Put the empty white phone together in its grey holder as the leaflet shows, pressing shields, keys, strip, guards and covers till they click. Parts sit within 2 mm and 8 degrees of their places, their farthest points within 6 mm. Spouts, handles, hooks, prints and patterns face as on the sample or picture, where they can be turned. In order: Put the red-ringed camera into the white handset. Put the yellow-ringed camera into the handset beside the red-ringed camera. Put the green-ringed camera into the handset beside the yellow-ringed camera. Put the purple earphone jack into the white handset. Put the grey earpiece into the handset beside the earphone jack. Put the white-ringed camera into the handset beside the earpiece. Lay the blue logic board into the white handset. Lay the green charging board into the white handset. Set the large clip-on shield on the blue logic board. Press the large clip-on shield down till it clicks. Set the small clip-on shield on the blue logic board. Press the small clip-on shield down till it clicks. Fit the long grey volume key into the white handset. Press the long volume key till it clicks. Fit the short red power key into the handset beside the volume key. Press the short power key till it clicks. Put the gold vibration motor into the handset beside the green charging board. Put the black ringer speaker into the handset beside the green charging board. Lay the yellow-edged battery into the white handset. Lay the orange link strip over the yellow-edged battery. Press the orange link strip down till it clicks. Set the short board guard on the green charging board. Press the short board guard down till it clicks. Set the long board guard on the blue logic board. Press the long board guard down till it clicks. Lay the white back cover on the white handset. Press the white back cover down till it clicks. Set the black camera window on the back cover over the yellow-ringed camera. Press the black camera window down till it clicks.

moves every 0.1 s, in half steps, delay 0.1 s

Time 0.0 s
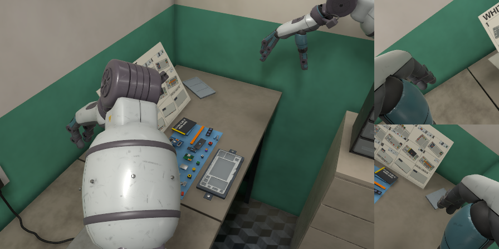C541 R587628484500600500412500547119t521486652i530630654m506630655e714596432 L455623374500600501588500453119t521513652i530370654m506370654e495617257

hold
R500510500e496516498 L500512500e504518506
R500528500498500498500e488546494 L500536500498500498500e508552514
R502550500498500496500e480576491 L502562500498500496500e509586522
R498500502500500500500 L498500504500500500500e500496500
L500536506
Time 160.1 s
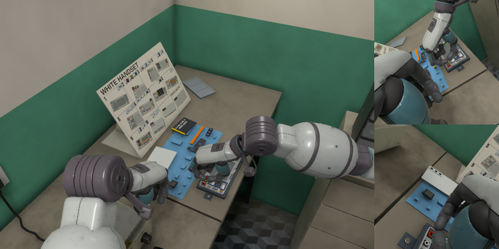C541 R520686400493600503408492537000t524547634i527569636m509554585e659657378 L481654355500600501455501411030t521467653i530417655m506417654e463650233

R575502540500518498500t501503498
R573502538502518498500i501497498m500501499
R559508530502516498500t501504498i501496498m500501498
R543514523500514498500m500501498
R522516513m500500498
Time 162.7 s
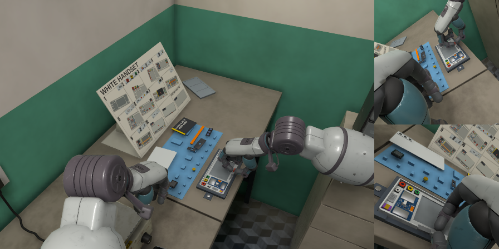C541 R541691412494600504417493555000t524545634i527570636m509555584e675659365 L481654355500600500455501411030t521467653i530417655m506417654e463650233

Rm500499506
R500498500502500498500i500500499m500500504
R500492500506500494500m500500503
R504488500512500490500
R508490502516502484500
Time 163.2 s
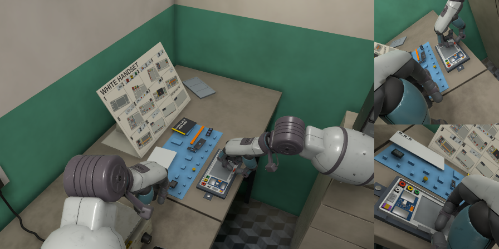C541 R542690412496600506417493555000t524544633i527572635m509554592e675658366 L481654355500600500455501411030t521467653i530417655m506417654e463650233

R510496502517502481500
R512498504517500481500
R512502504515500482500
R510504502514502484500
R506506502510502490500
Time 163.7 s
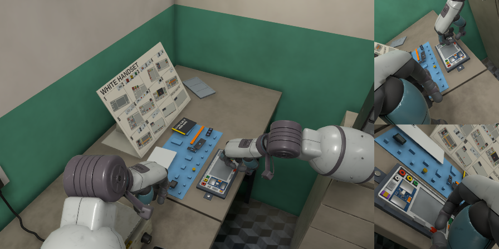C541 R545689414511597521416498555000t524544633i527571635m509554593e673653372 L481654355500600500455500411030t521467653i530417655m506417654e463650233

R504510502504500496500
R502512500
R500514500
R500520500
R500522500i499501502
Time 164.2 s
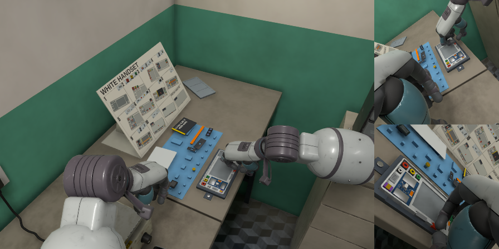C541 R546691414515596525416499555000t524544633i527571634m509554593e672653373 L481654355500600501455501411030t521467653i530417655m506417654e463650233

R502524498i499502503
R502524498
R502526496i499503504
Ri499504505
Ri499504506
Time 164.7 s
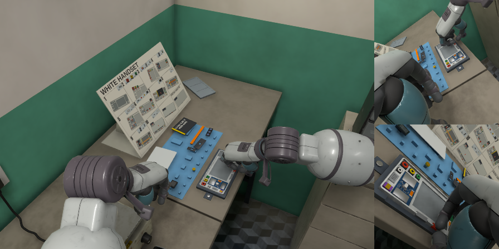C541 R546691414514596525417498555000t524544633i528570632m509554593e673653372 L481654355500600501455501411030t521467653i530417655m506417654e463650233

hold
Ri498505507
R502522498i498506507
R504516498i498506507
R502510498i498507507
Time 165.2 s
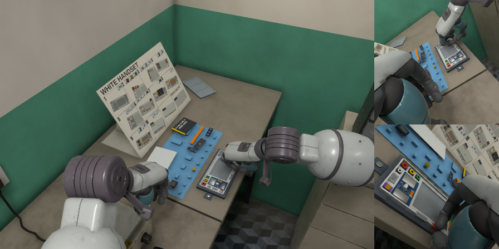C541 R546691414514596525417498555000t524544633i527570633m509554593e673654372 L481654355500600501455501411030t521467653i530417655m506417654e463650233

R502504498i498507507
R500496500500500496500t500497500i498510505
R498486502i498510504
R486480504498498498500i498509502
R464476505494494502500i500500498
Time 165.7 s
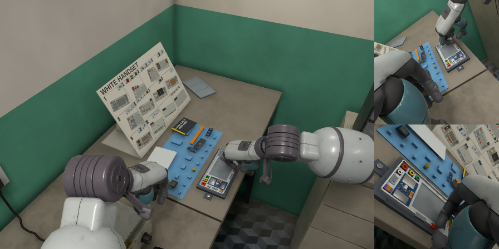C541 R546689414516596525416500555003t524542633i525579640m509554593e672652373 L481654355500600501455501411030t521467653i530417655m506417654e463650233

R444482508490490504500i501495496
R430490508486486506500i501494496
R424498510482484509500
R424500510480482511500
R424500510482482511500
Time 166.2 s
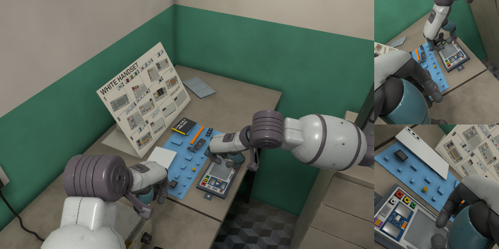C541 R531685415510598517412501547003t524541633i526576636m509554593e661650382 L481654355500600500455500411030t521467653i530417655m506417654e463650233

R424500510482482511500
R430500508482484511500
R440502508486486508500
R458504505490490506500
R476508503
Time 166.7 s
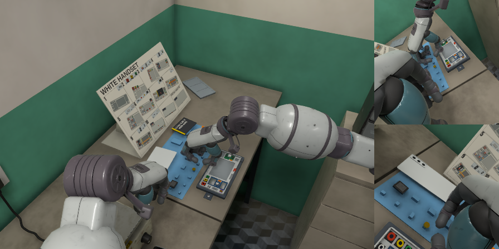C541 R512685417502600503406501533003t524541633i526575636m509554593e646653387 L481654355500600500455500411030t521467653i530417655m506417654e463650233

R492508500
R498504500
hold
hold
hold
R500506496
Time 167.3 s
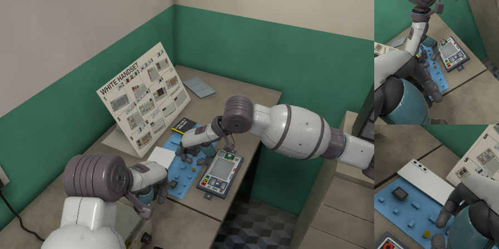C541 R509686417500600500405500531003t524541633i526575636m509554593e643654387 L481654355500600501455501411030t521467653i530417655m506417654e463650233

R498510492
R498512492
R496512492
R496514492
R498514492
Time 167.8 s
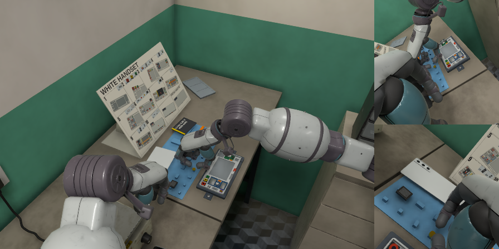C541 R508689415500600500405500531003t524541633i526575636m509554593e643656387 L481654355500600500455501411030t521467653i530417655m506417654e463650233

R500512496
R500508498
R500504500
hold
Rt500502500i501496499
Rt500503500i501494499
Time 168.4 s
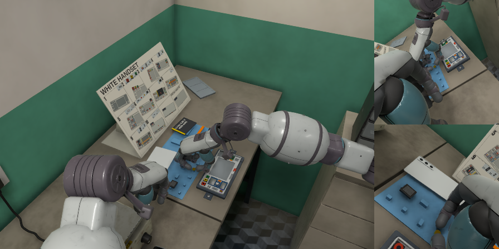C541 R508691415500600500405500531003t524541633i526575636m509554593e643657386 L481654355500600501455501411030t521467653i530417655m506417654e463650233

Rt500503500i501495500
Rt500504500i500496500
Ri500496500
Rt500500499i500499499m500500499
Rt501502498i501497498m500500496
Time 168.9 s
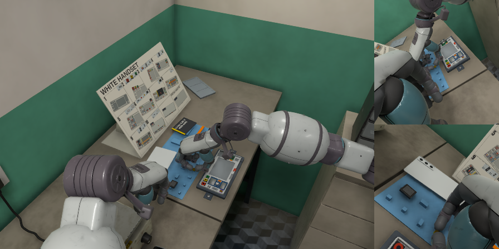C541 R508691415500600500405500531000t524544634i527570636m509554593e643657386 L481654355500600501455501411030t521467653i530417655m506417654e463650233

hold
Rt501504498i501496498m500500496
Rt500504499m500500496
Rm500500496
Rm500500496
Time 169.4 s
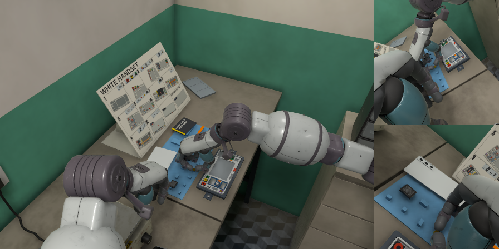C541 R508691415500600500405500531000t525544633i528569635m509554587e643657386 L481654355500600500455501411030t521467653i530417655m506417654e463650233

hold
R500496500t500504498m500500497
R500488500
R508478502m500501498
R524474507
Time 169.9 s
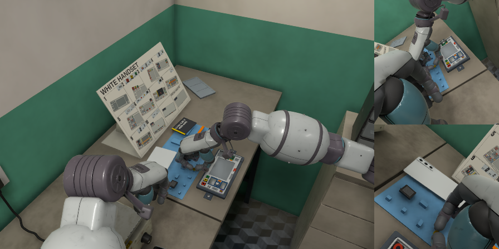C541 R508690415500600501405500531000t524544634i528569635m509554582e643656386 L481654355500600500455501411030t521467653i530417655m506417654e463650233

R544480513500498500500
R559488518
R567496520498498500500
R569500522
R569502520500498500500
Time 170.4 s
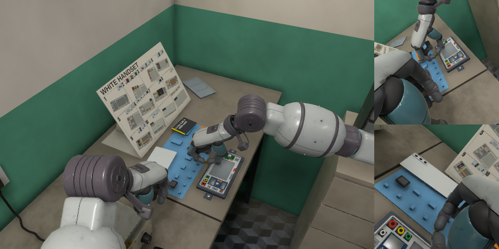C541 R520686418500600501405500530000t524544634i528569635m509555581e654649386 L481654355500600501455501411030t521467653i530417655m506417654e463650233

R567502520e553490476
R567500520500498498500e547496475
R567500520
R561504520500498498500
R550512514
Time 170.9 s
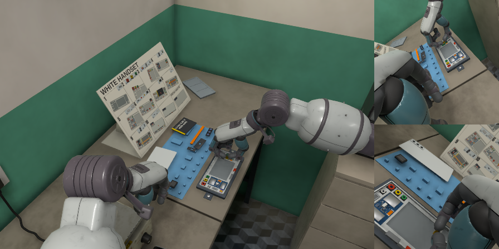C541 R538686424500600501404500528000t524544634i528569635m509555581e669647380 L481654355500600501455501411030t521467653i530417655m506417654e463650233

R532516509
R514516506
R502510502
hold
hold
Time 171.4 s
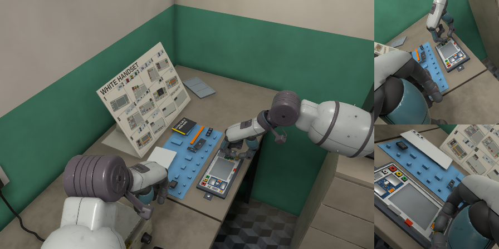C541 R545689426500600500404500528000t524544634i528569635m509555581e673648376 L481654355500600501455501411030t521467653i530417655m506417654e463650233

hold
R500502500
R500506500
R500508500
R500510500
hold
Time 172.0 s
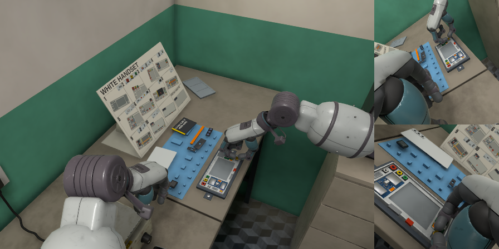C541 R545690426500600501404500528000t524544634i528569635m509555581e673648376 L481654355500600500455501411030t521467653i530417655m506417654e463650233

R500504500
hold
hold
Rt501503498i500497499
Rt500501500i500499500
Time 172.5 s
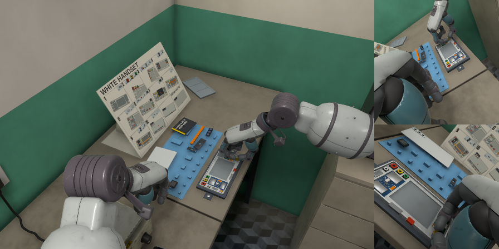C541 R545691426500600501404500528000t524544633i528569635m509555581e673648376 L481654355500600501455501411030t521467653i530417655m506417654e463650233

R500500500500498502500t500499500i500501500
hold
R500500500500500500500t500498500i500501500
Rt500498500i500502500
hold
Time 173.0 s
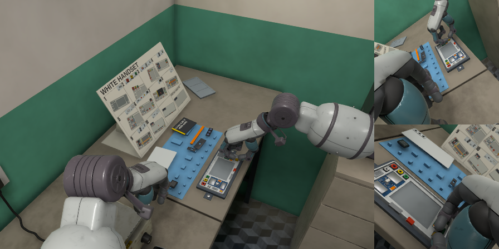C541 R545691426500600500404500527000t524543633i527570636m509555581e673649375 L481654355500600501455501411030t521467653i530417655m506417654e463650233

R500492500t501500500i500502500m500499504
R500484502t500501500
R502478506m500499506
R502478510t500501500m500500506
R502484512t500501500i499501500m500500506
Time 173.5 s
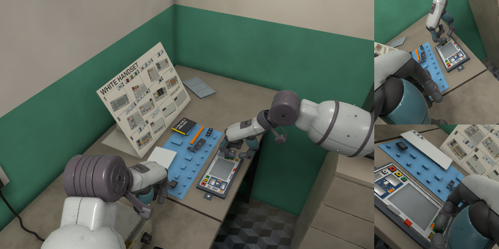C541 R545688427500600501404500527000t524542633i527572636m509554586e673648376 L481654355500600501455501411030t521467653i530417655m506417654e463650233

R502494512500502498500
Rm500500503
R502500502
hold
hold
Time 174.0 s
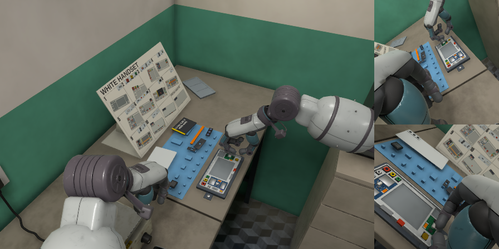C541 R546686429501600501404501528000t524543633i527573636m509554592e673646377 L481654355500600500455501411030t521467653i530417655m506417654e463650233

R496492498t500498500i500501500
R490486496t500495500i500505500
R476486487500504502500t500494500i499506500
R457492477500508502500
R439498468502512502500
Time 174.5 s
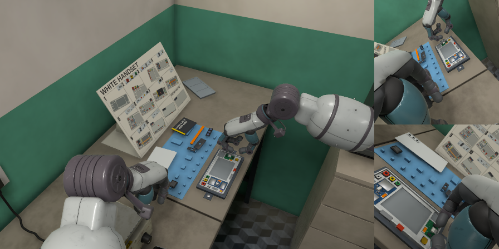C541 R544684428500600500404500529006t524539633i526577636m509554593e672645378 L481654355500600500455500411030t521467653i530417655m506417654e463650233

R425498462502512502500
R419500456502512504500
R417500456500510504500e439528518
R417500454500510504500e430540512
R417498456502512504500e424546506
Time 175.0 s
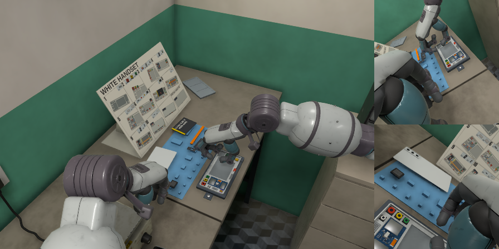C541 R524684417499600501408498539009t524537633i526580636m509554593e660648384 L481654355500600500455500411030t521467653i530417655m506417654e463650233

R417500456502512504500
R417500456502510504500
R421500458502510504500
R427500460502512504500
R441504468500512504500
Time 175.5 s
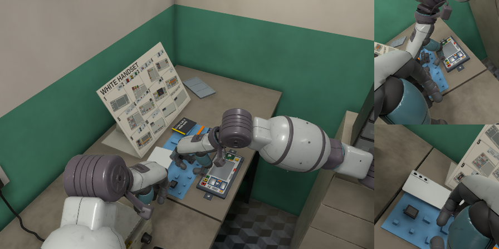C541 R503684406496600503412496548009t524537633i526580636m509554593e638661384 L481654355500600500455500411030t521467653i530417655m506417654e463650233

R457510477500510502500
R478514489
R492512496502502502500
hold
hold
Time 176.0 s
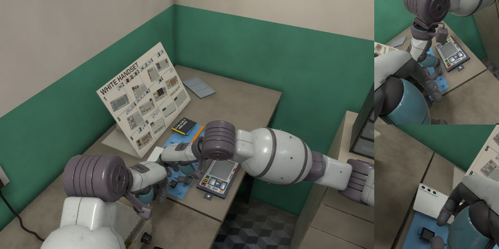C541 R493686401495600504416494554009t524537633i526580636m509554593e627667381 L481654355500600500455500411030t521467653i530417655m506417654e463650233

hold
hold
R498506498
R496510494498502500500
R494514492
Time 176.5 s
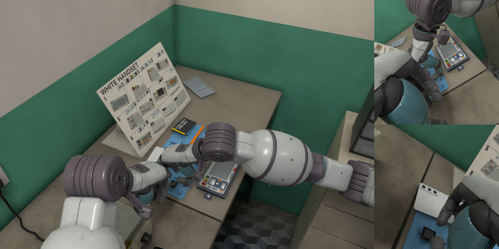C541 R493687400495600504416493554009t524537633i526580636m509554593e628668381 L481654355500600501455501411030t521467653i530417655m506417654e463650233

R492512492500502498500
R494512494
R496512494
R498512496
R498510498
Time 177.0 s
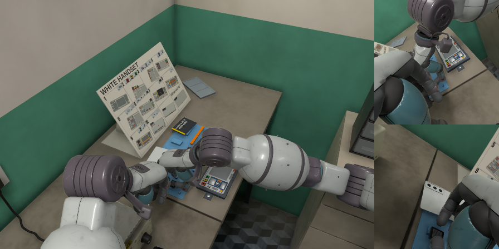C541 R491690398496600503417494555009t524537633i526580636m509554593e626670380 L481654355500600500455501411030t521467653i530417655m506417654e463650233

hold
R500502500
Rt500504500i501498500
Rt500506500i501494500
hold
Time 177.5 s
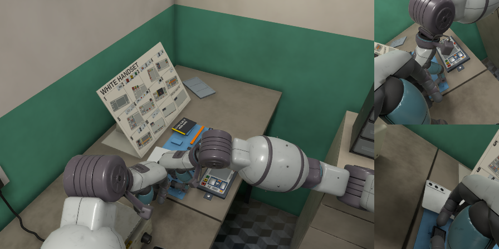C541 R491691398496600504417494555007t524539633i526579636m509554593e626670379 L481654355500600501455501411030t521467653i530417655m506417654e463650233

Rt500501499i500499499
Rt500503498i500497497m500500497
Rm500499496
hold
Rm500500496
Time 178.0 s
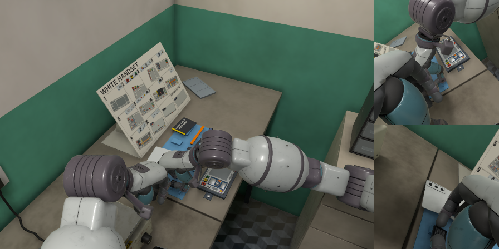C541 R491691398496600504417494555004t524540633i526576635m509553590e626670379 L481654355500600500455501411030t521467653i530417655m506417654e463650233

Rm500500496
Rm500500496
Rm500500496
R500498500
R500492500
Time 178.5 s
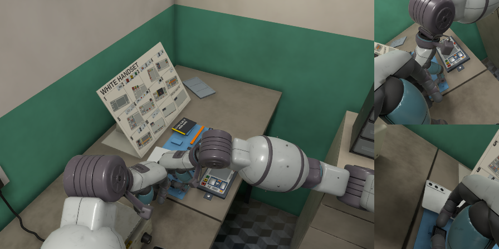C541 R491691398496600504417494555004t524540633i526576635m509553584e626670379 L481654355500600500455501411030t521467653i530417655m506417654e463650233

R502482502m500501498
R514476512
R531476523
R549486537500498500500
R561494546
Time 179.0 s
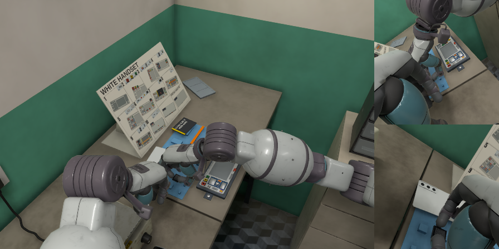C541 R495686402496600504417494555005t524540633i526576635m509554581e629668381 L481654355500600501455501411030t521467653i530417655m506417654e463650233

R568498552
R566500552500498500500
R566500550
R566500550500498500500
R566500550
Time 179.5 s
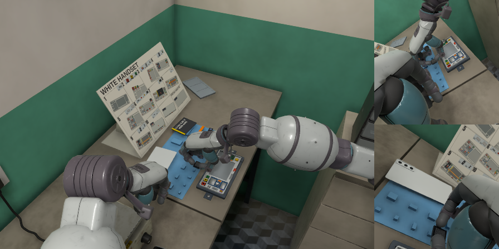C541 R512686415495600504416494554005t524540633i526576635m509554581e647658383 L481654355500600501455501411030t521467653i530417655m506417654e463650233

R566502550
R566502552500498500500
R564502550
R551506540
R537514529
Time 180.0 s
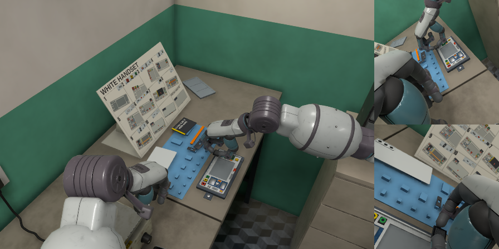C541 R529686429494600504415493553005t524540633i526576635m509554581e662649382 L481654355500600501455501411030t521467653i530417655m506417654e463650233

R518516515500498498500
R506512506
R500506500
hold
hold
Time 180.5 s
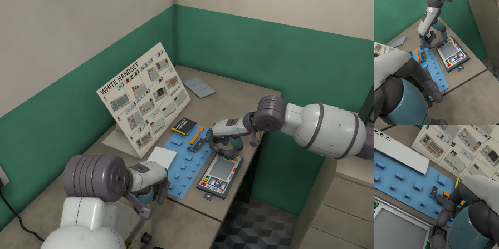C541 R533689431495600503415494552005t524540633i526576635m509554581e666649380 L481654355500600501455501411030t521467653i530417655m506417654e463650233

hold
R500502500
R500506500500500502500
R500508500
R500508500
R500506500
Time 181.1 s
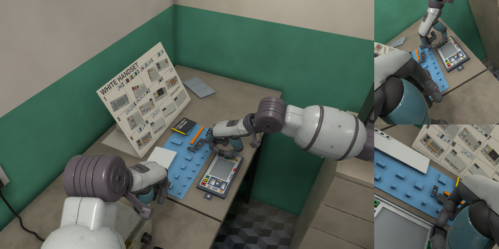C541 R533690431494600503415493552005t524540633i526576635m509554581e666649380 L481654355500600500455501411030t521467653i530417655m506417654e463650233

Rt501504498i500498500m500501499
hold
hold
Rt500502499i500499499
Rt500499500i500500499m500499501
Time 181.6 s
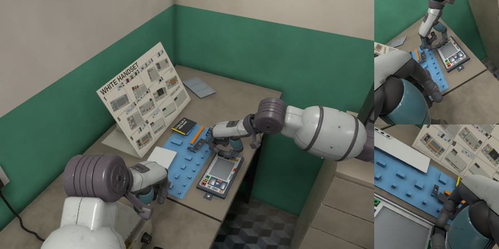C541 R533691431494600504415493552005t524541633i526577636m509555580e666650380 L481654355500600501455501411030t521467653i530417655m506417654e463650233

R500496500
R500488500t500498501i500501500
R502480502t500498500
R504478506m500500505
R508482510t500499500m500500508
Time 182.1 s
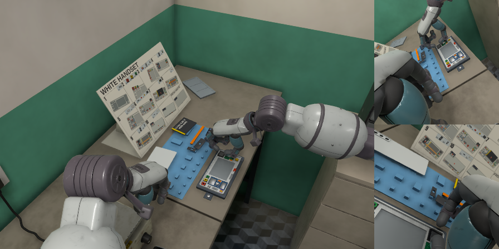C541 R533688432494600504415493552007t524539633i526578635m509554582e666649380 L481654355500600501455501411030t521467653i530417655m506417654e463650233

R508492512m500500508
R506498508m500500506
hold
Rm499500502
R500500500
Rm500500501
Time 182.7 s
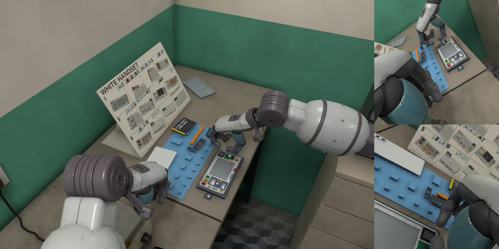C541 R535686433494600504415493552007t524538633i526578635m508554592e667647381 L481654355500600501455501411030t521467653i530417655m506417654e463650233

R498496502t500497500i499503500
R496490504t500493501i499507500
R488486512t500490502i499510500
R475490527498502498500t500489501i499511500
R459494545t499489504i498511504
